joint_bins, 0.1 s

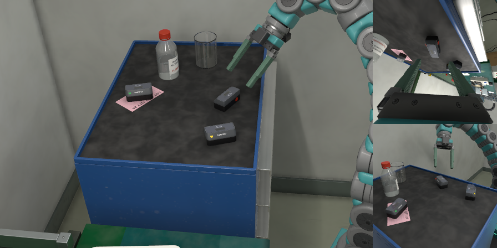R joints -3 1 17 11 3 37 -77, 475 -55 941, 35 58 -74, -92 34 -17, 73. Torso joints 196. Camera -107 965 1686, 48 -63 -61, -82 -56 -7

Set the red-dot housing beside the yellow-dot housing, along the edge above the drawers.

129 127 128 128 127 128 127 232 128
